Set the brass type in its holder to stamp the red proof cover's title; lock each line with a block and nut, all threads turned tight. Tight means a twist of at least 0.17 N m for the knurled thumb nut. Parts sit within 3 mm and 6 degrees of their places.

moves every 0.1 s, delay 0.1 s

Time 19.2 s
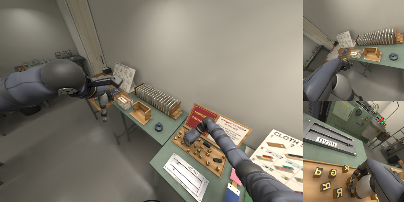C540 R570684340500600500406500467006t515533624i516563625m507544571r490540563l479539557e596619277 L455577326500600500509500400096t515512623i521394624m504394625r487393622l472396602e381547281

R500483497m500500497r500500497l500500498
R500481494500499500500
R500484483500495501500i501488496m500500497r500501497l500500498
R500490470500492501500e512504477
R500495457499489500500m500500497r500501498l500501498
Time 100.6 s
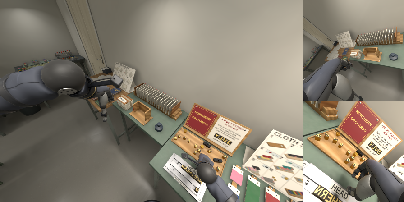C540 R572677307500600500562500579015t515526624i515568625m506543574r490540565l478539559e592627212 L455577326500600500509500400096t515512623i521394624m504394625r487393622l472396602e381547281

R516499551500496500500e508506544
R516499551500496500500e505504543
R514500544501497500500e503501536
R510502535501498500500
R506504521500498500500
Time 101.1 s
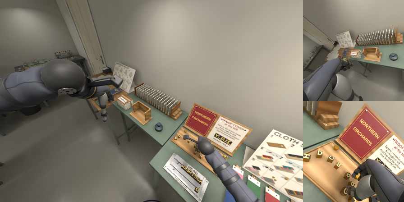C540 R581677333500600500556500583015t515526624i515568625m506543574r490540565l478539559e596630235 L455577326500600500509500400096t515512623i521394624m504394625r487393622l472396602e381547281

R502506509
R501504502
R500502500501500500500
hold
hold
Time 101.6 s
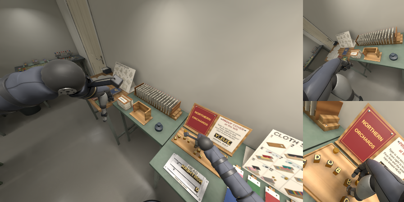C540 R582679338500600500555500584015t515526624i515568625m506543574r490540565l478539559e596630241 L455577326500600500509500400096t515512623i521394624m504394625r487393622l472396602e381547281

R501503501
R502507502
R501510501
R500511500
R500508500
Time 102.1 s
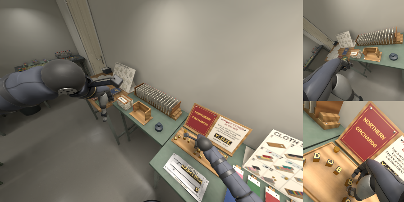C540 R582682338500600500555500584015t515526624i515568625m506543574r490540565l478539559e595630241 L455577326500600500509500400096t515512623i521394624m504394625r487393622l472396602e381547281

R500504500t500504500i500496500
Rt500505500i500495500
R500501500t500505500i500495500
Rt500504500i500495500
Rt500503499i500496499
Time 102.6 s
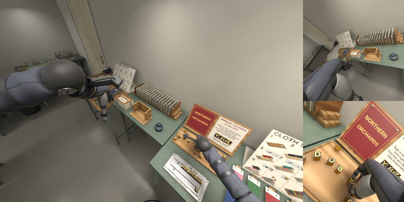C540 R582684338500600500555500584008t515530625i515564626m506543574r490540565l478539559e594631241 L455577326500600500509500400096t515512623i521394624m504394625r487393622l472396602e381547281

Rt500507498i501492498m500500498r500500498l501500498
Rt501512496i502488496m500500497r500500497
Rm500500497l501500497
R500499500t501513496i502487496m500500497r500500497
R500494500m500500497l500500498
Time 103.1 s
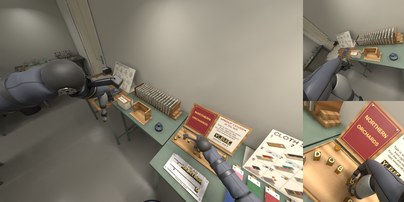C540 R582684338500600500555500584006t515532624i515562625m506543571r491540563l479539557e594631241 L455577326500600500509500400096t515512623i521394624m504394625r487393622l472396602e381547281

R500487500m500500497r500500497l500500498
R499482498500498500500m500500497l500500498
R498480496500495500500m500500497r499500497l500501498
R497484491500488500500
R495490485500479500500m500500497r500501498l500501498
